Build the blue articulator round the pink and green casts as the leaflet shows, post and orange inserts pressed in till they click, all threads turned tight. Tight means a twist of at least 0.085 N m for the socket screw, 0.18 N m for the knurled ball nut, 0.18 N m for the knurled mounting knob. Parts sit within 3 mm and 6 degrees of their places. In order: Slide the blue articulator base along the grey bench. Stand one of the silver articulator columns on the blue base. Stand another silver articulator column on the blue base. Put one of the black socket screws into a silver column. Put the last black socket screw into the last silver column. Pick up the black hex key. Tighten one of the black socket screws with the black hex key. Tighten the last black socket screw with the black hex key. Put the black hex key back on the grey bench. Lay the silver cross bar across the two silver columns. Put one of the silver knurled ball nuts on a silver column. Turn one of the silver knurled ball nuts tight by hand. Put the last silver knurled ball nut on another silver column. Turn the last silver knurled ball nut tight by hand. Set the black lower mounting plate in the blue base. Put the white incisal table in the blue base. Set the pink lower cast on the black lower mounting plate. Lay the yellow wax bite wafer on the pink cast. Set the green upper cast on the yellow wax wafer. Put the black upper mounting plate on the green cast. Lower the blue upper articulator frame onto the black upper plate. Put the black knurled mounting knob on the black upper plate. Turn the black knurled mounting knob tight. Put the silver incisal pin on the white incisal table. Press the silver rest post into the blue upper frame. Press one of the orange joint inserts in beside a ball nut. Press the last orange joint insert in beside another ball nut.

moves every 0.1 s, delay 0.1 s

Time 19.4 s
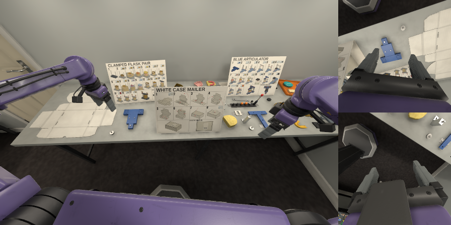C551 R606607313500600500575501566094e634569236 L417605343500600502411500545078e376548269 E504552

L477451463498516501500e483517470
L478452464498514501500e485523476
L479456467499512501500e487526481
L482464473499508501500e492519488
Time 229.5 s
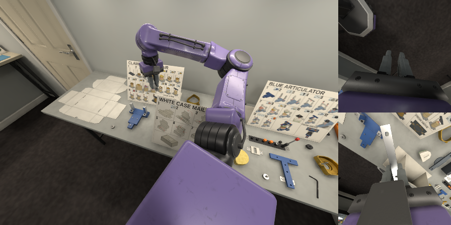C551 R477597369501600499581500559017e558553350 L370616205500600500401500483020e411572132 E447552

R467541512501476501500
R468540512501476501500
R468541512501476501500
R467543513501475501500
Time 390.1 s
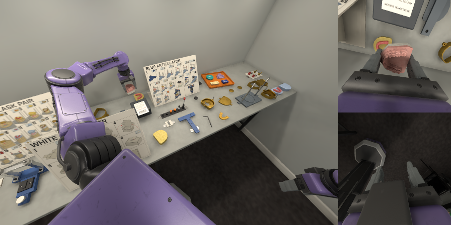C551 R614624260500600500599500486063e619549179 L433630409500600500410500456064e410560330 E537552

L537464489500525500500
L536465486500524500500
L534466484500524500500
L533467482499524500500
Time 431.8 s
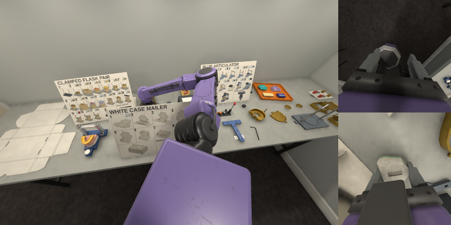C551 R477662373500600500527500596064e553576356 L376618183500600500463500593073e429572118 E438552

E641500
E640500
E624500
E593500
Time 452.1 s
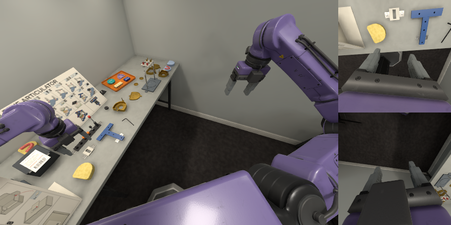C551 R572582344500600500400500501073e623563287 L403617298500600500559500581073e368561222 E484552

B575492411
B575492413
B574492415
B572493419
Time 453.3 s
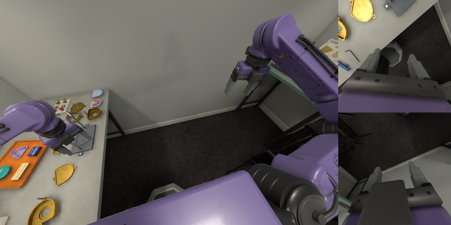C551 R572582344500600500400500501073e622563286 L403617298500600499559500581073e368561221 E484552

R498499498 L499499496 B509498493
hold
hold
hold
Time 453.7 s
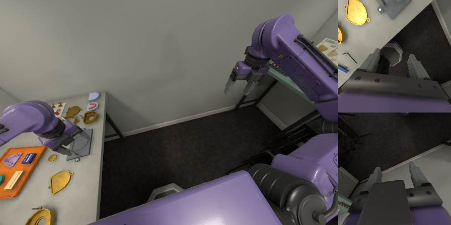C551 R572582344500600500400500501073e622563287 L403617298500600500559500581073e368561222 E484552

hold
hold
hold
R500499499
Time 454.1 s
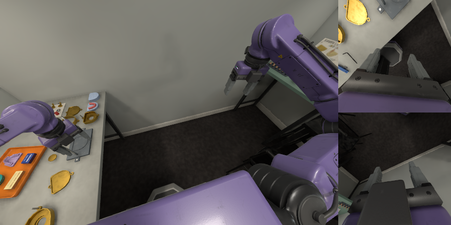C551 R572582344500600500400500501073e622563287 L403617298500600500559500581073e368561221 E484552

L500500499
hold
hold
hold
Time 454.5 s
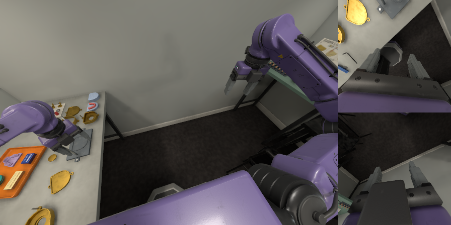C551 R572582344500600500400500501073e622563287 L403617298500600500559500581073e368561222 E484552

B500500500 E504500
E519500
E545500
E576500
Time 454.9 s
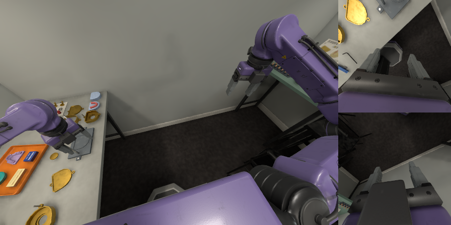C551 R575582342500600500400500504073e624563283 L405617301500600500561500579073e367561226 E486552

E608500
E635500
E656500
E668500
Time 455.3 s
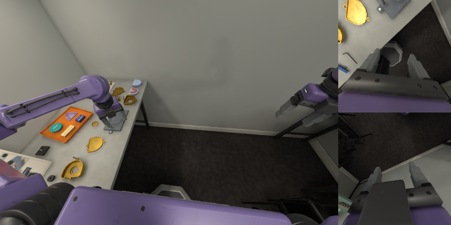C551 R619582291500600500415500553073e633563216 L451617339500600500592500539073e381561292 E515552

E672500
E667500
E654500
E634500
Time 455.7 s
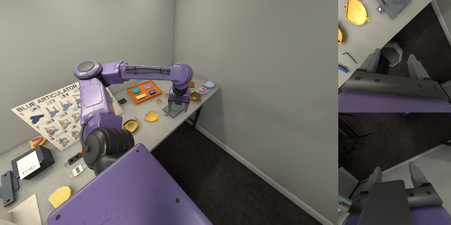C551 R629582201500600500468500595073e592563135 L530617345500600500596500471073e447561354 E555552

E606500
E573500
hold
hold
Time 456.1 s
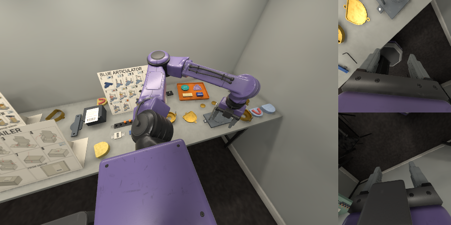C551 R609582156500600500505500600073e550563108 L569617327500600500579500438073e495561365 E576552

hold
hold
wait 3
L496502509499493500500
L491504518499485501495
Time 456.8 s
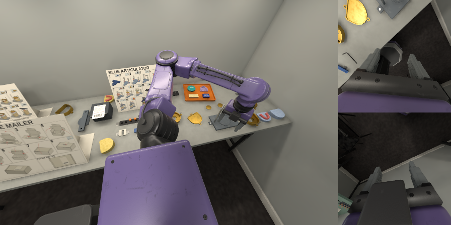C551 R607582154500600500507500600073e547563107 L571617325500600500577500437073e497561365 E578552

L485507530498474501500
L482508537497466502495
L481509540496460502500
L481509540496457501495
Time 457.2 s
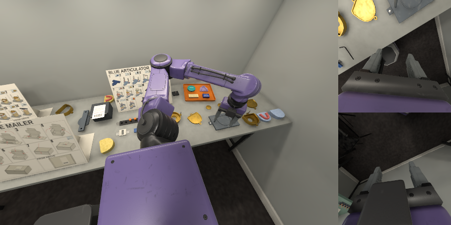C551 R607582154500600500507500600073e547563107 L567619335499600497593500463064e487568366 E578552

L483509537496456501500
L484509534496456501495
L486508532496456500500
L486507531497456499495
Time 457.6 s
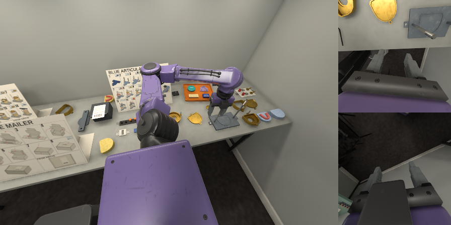C551 R607582154500600500507500600073e547563107 L561622347501600491599500513054e476576364 E578552

L487507531497455499500
L487507530497455499495
L488507529496456498500
L489506529497456497495
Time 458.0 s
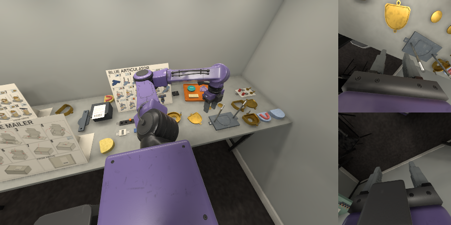C551 R607582154500600500507500600073e547563107 L557624356507599490583500556044e470581362 E578552

L489506529498456497500
L489506529498456497495
L489507529499456496500
L489506529499456496495
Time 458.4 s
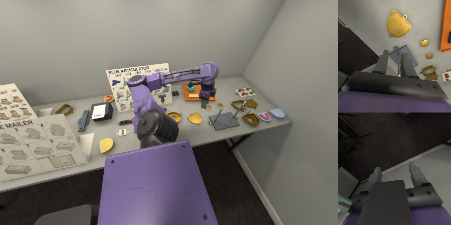C551 R607582154500600500507500600073e547563107 L553627367516598493538500592034e461587358 E578552

L489506529500456496500
L489506529500456496495
L489506529501456496500
L488506529502456496495
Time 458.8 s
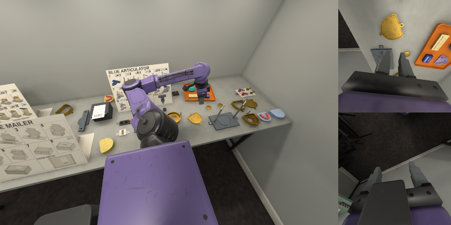C551 R607582154500600500507500600073e547563107 L549629376522598501494500600024e457588355 E578552

L487506529502456496500e490504493
L487506529503455496500e491503494
L486506529503455496500e496500497
L486506530504455497500e499497500
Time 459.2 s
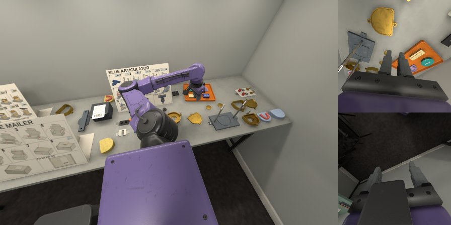C551 R607582154500600500507500600073e547563107 L545631387522596517440500580019e453589353 E578552

L485507530504456497500
L485507530504456498500
L485507530504456498500
L484506530504456499500
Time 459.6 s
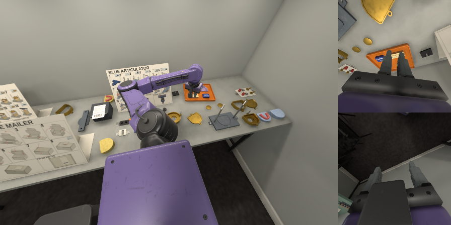C551 R607582154500600500507500600073e547563107 L540633397512595530408500539019e454587354 E578552

L483507530505455499500
L482507530505455500500
L482508530505455500500
L481509530505456501500
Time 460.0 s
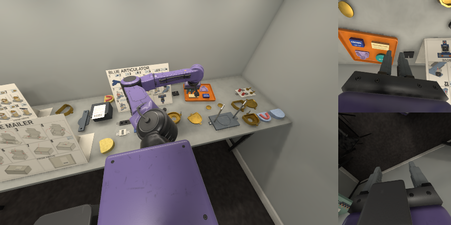C551 R607582154500600500507500600073e547563107 L534636407495593537401500488019e459583358 E578552

L481509531504456502500
L480510531504456502500
L480511532504455503500
L479514533504456503500
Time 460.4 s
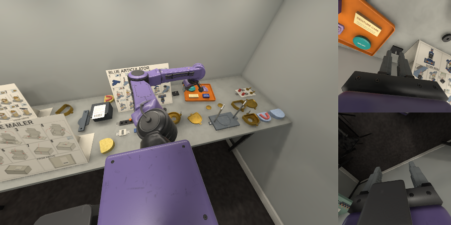C551 R607582154500600500507500600073e547563107 L527639418475591533420500440019e468578362 E578552

L479519533503457504500
L481523531502460503500
L486524523502467503500
L492522514502476502500
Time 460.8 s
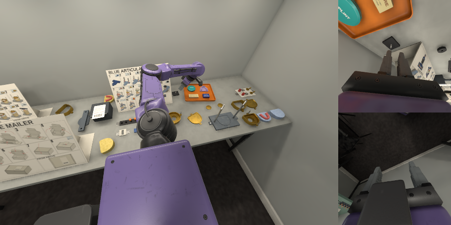C551 R607582154500600500507500600073e547563107 L521645427459589520454499411019e481574365 E578552

L496515506502487501500
L498508501501494500500
L499502500
hold
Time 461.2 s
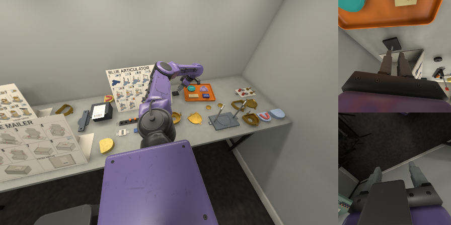C551 R607582154500600500507500600073e547563107 L518651431453588512475500403019e491574366 E578552

hold
L497504504
L493508508
L488515510
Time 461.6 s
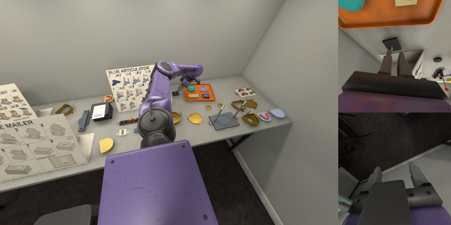C551 R607582154500600500507500600073e547563107 L518651431454588512475500403019e491574366 E578552

L486520509
L487521506
L489519504
L491515503
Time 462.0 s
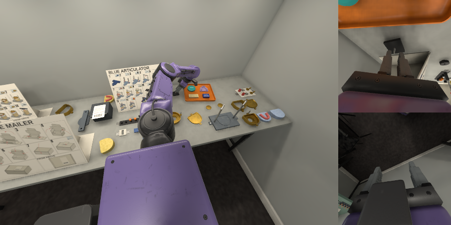C551 R607582154500600500507500600073e547563107 L514658434453588512475500403019e494575366 E578552

L493512502
hold
hold
hold
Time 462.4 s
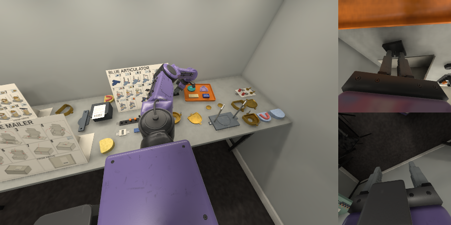C551 R607582154500600500507500600073e547563107 L512662435453588512475500403019e495576366 E578552

L500500500
L500500500500500500481
hold
hold
hold
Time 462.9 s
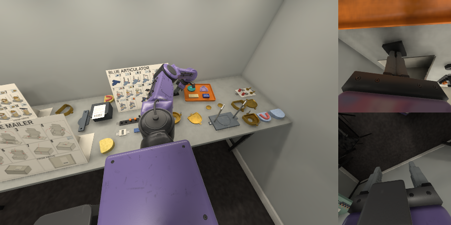C551 R607582154500600500507500600073e547563107 L512662435453588512474500403004e495576366 E578552

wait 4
L500490500500502499500
L501477500500505499500
L503460497499510497500
L505448492498516497500
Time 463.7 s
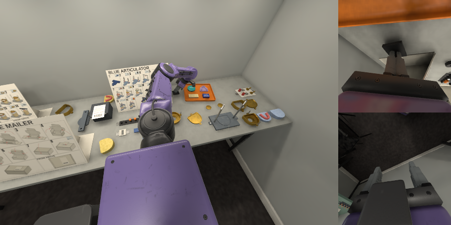C551 R607582154500600500507500600073e547563107 L512656435455588514470500405004e489574366 E578552

L511442484498522496500
L516441476497526495500
L521444469497529495500
L524447463496532495500
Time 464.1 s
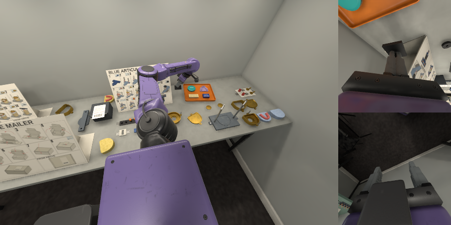C551 R607582154500600500507500600073e548563107 L517637428467591523444500417004e471578363 E578552

L527451458495534495500
L529454455494537496500
L530457452492538496500
L531459451491540497500
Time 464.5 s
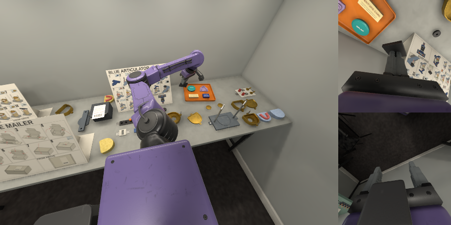C551 R607582154500600500507500600073e548563107 L526621414483594528416501446004e463582359 E578552

L532460449491540497500
L532461448490541498500
L532462446490541499500
L531462446490541500500
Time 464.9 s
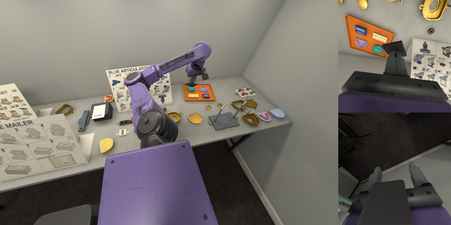C551 R607582154500600500507500600073e548563107 L537607397498597523401501490004e463581359 E578552

L531463445490540502500
L531463445491539502500
L530464444491538503500
L530464445492537504500
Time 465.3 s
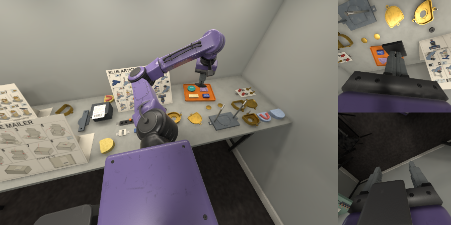C551 R607582154500600500507500600073e547563107 L547595379505599513406500534004e469576362 E578552

L529464444492534504500
L529464445493532505500
L528465446494528504500
L527467450496524504500
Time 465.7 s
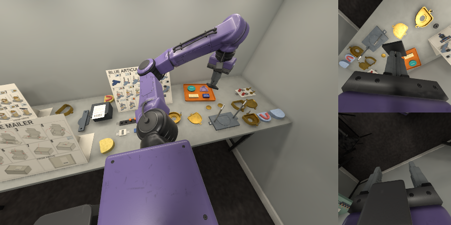C551 R607582154500600500507500600073e547563107 L557583361503600503425500567004e482568365 E578552

L522473459497517503500
L515480470498511502500
L508488483499506501500
L503495493499503500500
